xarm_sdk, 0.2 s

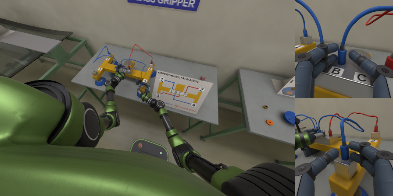R 564 220 964, 82 56 7, 56 -83 1, 18, tips 0 -18 145, 12 17 146, -12 18 146. L 711 482 965, 95 30 6, 30 -95 -4, 18, tips 0 17 145, 12 -18 146, -12 -18 147. Base. Camera 97 24 1630, 47 15 -87, 31 -95 0
right.set_servo_cartesian([563.9, 220.0, 963.8, 6.2, -86.1, -151.9])
right.set_gripper_position(121)
right.move_thumb(0.0, -17.9, 145.0)
right.move_index(11.5, 16.6, 146.2)
right.move_middle(-11.5, 17.7, 146.3)
left.set_servo_cartesian([711.5, 482.3, 964.5, -36.8, -85.7, -125.6])
left.set_gripper_position(123)
left.move_thumb(0.0, 17.3, 145.1)
left.move_index(11.5, -17.6, 146.4)
left.move_middle(-11.5, -18.4, 146.9)
base.move(0.0, 0.0, 0.0)

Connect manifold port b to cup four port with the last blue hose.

right.set_servo_cartesian([529.6, 188.2, 964.0, -5.9, -86.1, -139.0])
right.set_gripper_position(180)
right.move_thumb(0.0, -22.7, 145.5)
right.move_index(11.5, 21.4, 146.2)
right.move_middle(-11.5, 21.7, 146.3)
left.set_servo_cartesian([692.1, 476.1, 971.6, -34.8, -85.6, -127.6])
left.set_gripper_position(186)
left.move_thumb(0.0, 23.1, 145.8)
left.move_index(11.5, -22.5, 146.4)
left.move_middle(-11.5, -21.8, 146.4)
base.move(0.1, 0.0, 0.0)
